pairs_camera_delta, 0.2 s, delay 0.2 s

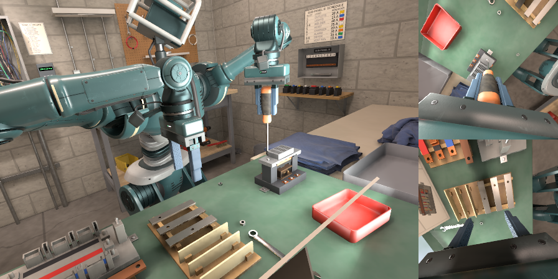R -50 67 523, 10 94 33, -58 -21 79, 70. L 163 -83 659, 10 94 33, -85 -10 52, 29. Base. Camera 401, -10 -94 -33

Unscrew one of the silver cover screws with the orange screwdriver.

R: position x=+1 y=+0 z=+0 | L: position x=+1 y=-1 z=-2 rotation rx=+4.8 ry=+50.1 rz=+17.5 grip=-29 | base forward=+0 left=+0 turn_left=+0.0
